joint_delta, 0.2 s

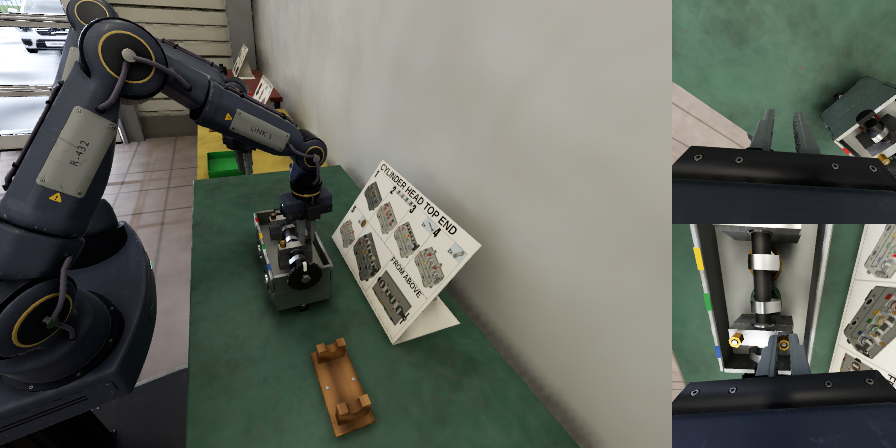R joints -46 57 -47 81 22 59 91, 529 -66 168, 0 0 -100, 100 0 0, 12. L joints 26 28 29 96 -37 64 -132, 473 280 207, 0 0 -100, 49 -87 0, 23. Torso joints 579. Base. Camera 297 -611 629, 41 71 -58, 88 -46 5

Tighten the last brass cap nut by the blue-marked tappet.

R465530433502568515719488 L500499500500501500499500
